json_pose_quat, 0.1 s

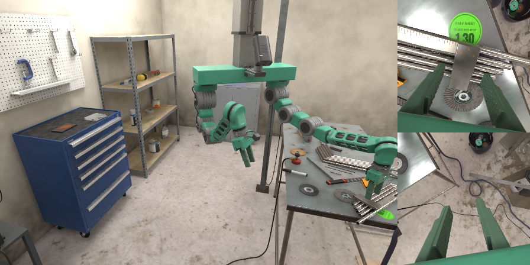R 527 -153 225, 27 26 -93, 70 -71 0, 40. L 663 399 66, 4 1 -100, 29 -96 0, 62. Base. Camera 1352 -546 774, -90 18 -40, 20 98 -1
{"right": {"position": [0.527, -0.153, 0.225], "rotation": [0.073, -0.907, -0.374, -0.177], "gripper": 0.040}, "left": {"position": [0.663, 0.399, 0.066], "rotation": [0.003, -0.989, -0.149, -0.018], "gripper": 0.062}, "base": [0.000, 0.000, 0.000]}

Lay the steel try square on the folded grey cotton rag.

{"left": {"position": [0.663, 0.399, 0.056]}}
